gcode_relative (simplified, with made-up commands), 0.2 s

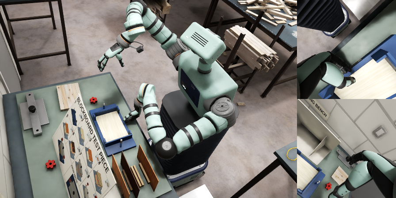R 518 -113 1155, 0 0 -100, 100 0 0, 81, tips 13 -10 103, 18 89 104, 3 90 105. L 471 -6 872, 85 7 -51, 50 15 85, 17, tips 12 -26 104, 17 -53 106, 4 -59 106. Base. Camera 770 630 1830, -36 -57 -74, -91 40 14

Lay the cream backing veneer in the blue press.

T2 G91 G1 X-7.1 Y-0.2 Z6.8 A0.0 B0.0 C0.0 S16.7
T2 M100 (index) 1.0 -0.1 0.3
T2 M100 (middle) -0.1 4.3 0.1
